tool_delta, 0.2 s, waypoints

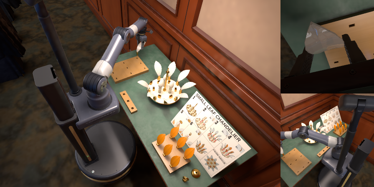R 9 970 1318, -7 100 -5, 50 0 -87, 55. Base. Camera 1096, 1 78 63, 100 -1 0

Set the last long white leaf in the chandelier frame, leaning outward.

R485537482498500474475
